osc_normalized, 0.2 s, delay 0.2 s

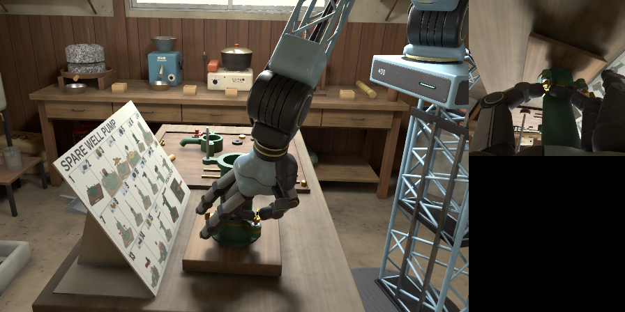R 660 328 983, 1 -33 -95, 100 -1 2, 7, tips 0 -17 158, 30 107 170, 0 14 160, -30 108 169. Base. Camera 859 985 1392, -21 -90 -37, -98 21 2

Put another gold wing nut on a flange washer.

[0.004, 0.000, -0.003, 0.000, 0.002, 0.007, 1.00, 0.000, 0.006, -0.006, 0.000, -0.024, 0.017, 0.000, -0.006, -0.006, 0.000, -0.008, 0.006, 0.000, 0.000, 0.000]
